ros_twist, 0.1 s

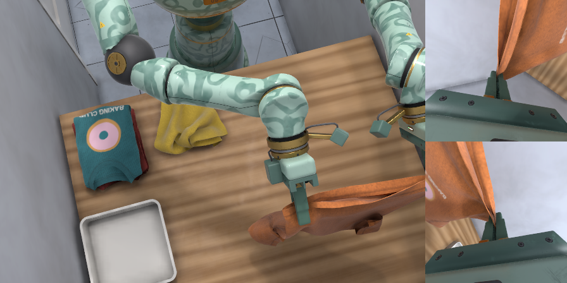R 664 13 491, 87 -1 -50, 50 0 87, 3. L 663 267 487, 86 11 -49, -50 7 -86, 3. Base. Camera 697 -149 1302, -24 6 -97, 26 96 -1

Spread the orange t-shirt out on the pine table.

right_twist: {linear: {x: 0.000, y: 0.000, z: 0.000}, angular: {x: 0.00, y: 0.00, z: 0.00}}
right_gripper: {position: 0.000}
left_twist: {linear: {x: 0.000, y: 0.000, z: 0.000}, angular: {x: 0.00, y: 0.00, z: 0.00}}
left_gripper: {position: 0.000}
cmd_vel: {linear: {x: 0.000, y: 0.000}, angular: {z: 0.00}}
